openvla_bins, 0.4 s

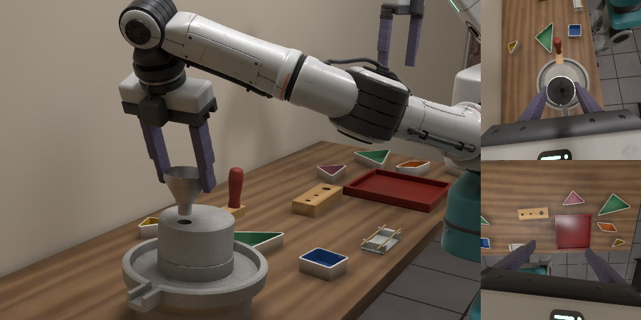R 382 -238 1714, -6 96 26, 66 -16 74, 128. L -81 26 1052, 14 80 59, 88 17 -45, 67. Base. Camera 553, 5 -96 -26

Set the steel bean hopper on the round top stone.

128 128 128 128 128 128 255 127 136 130 128 128 128 114 128 128 128
